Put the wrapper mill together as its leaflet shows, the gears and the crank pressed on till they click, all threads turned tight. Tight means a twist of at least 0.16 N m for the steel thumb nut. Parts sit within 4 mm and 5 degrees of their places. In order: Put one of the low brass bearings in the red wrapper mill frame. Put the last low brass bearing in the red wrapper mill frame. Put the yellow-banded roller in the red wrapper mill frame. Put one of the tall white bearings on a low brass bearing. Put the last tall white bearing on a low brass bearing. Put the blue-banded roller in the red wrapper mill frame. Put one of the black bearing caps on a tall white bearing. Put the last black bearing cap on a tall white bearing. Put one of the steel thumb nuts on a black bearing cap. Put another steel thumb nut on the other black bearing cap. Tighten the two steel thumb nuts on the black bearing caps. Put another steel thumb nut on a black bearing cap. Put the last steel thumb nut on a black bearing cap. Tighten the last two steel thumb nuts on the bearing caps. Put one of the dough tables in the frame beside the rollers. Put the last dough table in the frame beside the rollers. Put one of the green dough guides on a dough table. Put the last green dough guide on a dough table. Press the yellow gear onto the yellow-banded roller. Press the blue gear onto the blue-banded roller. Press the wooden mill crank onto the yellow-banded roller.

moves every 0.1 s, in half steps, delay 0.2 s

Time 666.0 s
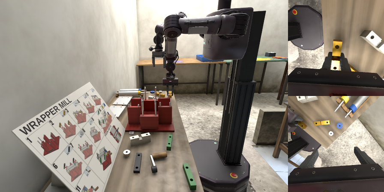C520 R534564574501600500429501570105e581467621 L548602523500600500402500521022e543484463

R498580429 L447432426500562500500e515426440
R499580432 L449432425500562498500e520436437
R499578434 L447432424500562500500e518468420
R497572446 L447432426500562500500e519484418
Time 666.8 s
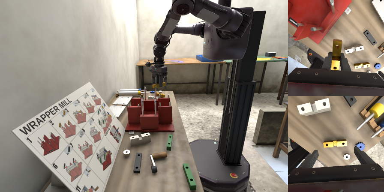C520 R532598548501600500429501571105e560485601 L523574490500600501459500591022e551465430

L459466444500550502500
R502498500 L470482457500536500500e505502487
L481496470498524500500e498514491
L491512487500514502500e492520498
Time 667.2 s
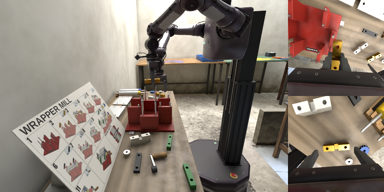C520 R532602548500600500429500570105e560487601 L513565477500600501499499600022e555464422

L497522497
L502514499
hold
L504496501500500500500
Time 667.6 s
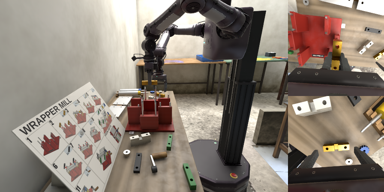C520 R532602548500600500429500570105e560487601 L511568474500600500507500600022e555467421

hold
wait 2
L501496502
R501498502
L503496503
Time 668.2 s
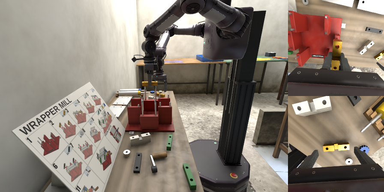C520 R532602548500600500429500570105e560487601 L511568474500600500507499600022e554467421

hold
hold
hold
L504500501
L504504501
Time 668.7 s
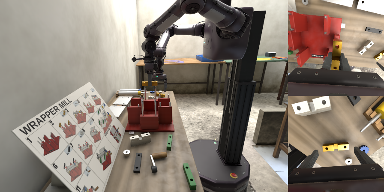C520 R532601548500600500429500570105e560487601 L511568474500600500507500600022e554467421

L506506501500502502500
L504506501
L504508501
L502508500
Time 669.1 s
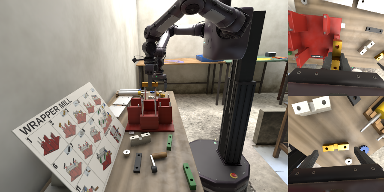C520 R532601548500600500429500570105e560487601 L511570474499600500508500600022e554468421

L502508500
L502508500
L502508500
L502506500
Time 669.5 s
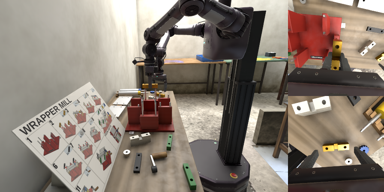C520 R532601548500600500429500570105e560487601 L511573474500600500508500600022e553470422

L504506501
L504508501
L502508500e493518504
L502496500e497504503
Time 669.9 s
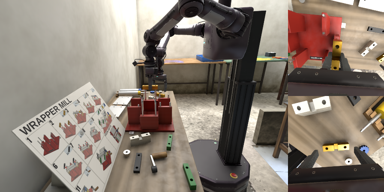C520 R532601548500600500429500570105e560487601 L511574474500600500508500600022e553470422

Le499496506
hold
hold
hold
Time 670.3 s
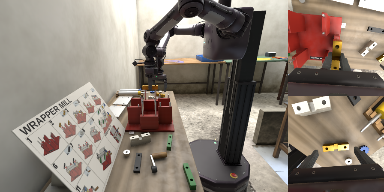C520 R532601548500600500429500570105e560487601 L511574474500600500508500600022e553471422

hold
hold
L504498501
hold
L504504499
L504508499
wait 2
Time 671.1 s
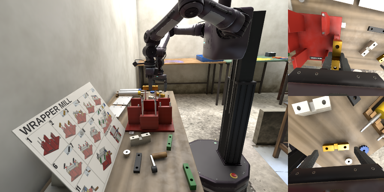C520 R532602548500600500429500570105e560487601 L512576474500600500508500600022e553471422

hold
L502496500
L502500500
L502514500
L502530500e488530507
L502544500e487544503
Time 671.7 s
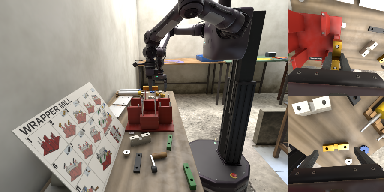C520 R532601548500600500429500570105e560487601 L511576474499600500508500600022e552472422

L502548499500498500500
L502544499
L504536501
L504524501
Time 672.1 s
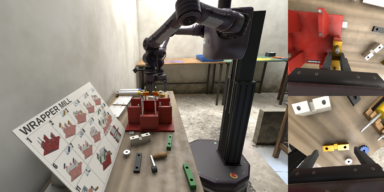C520 R532602548500600500429500570105e560487601 L511588474500600500507500600022e550480423

L502514500500500502513
hold
L502498499500500500500
L502498499
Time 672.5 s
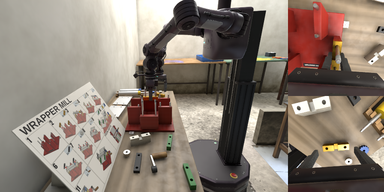C520 R532601548500600500429500570105e560486601 L511592474499600500508500600022e549483423

hold
hold
hold
hold
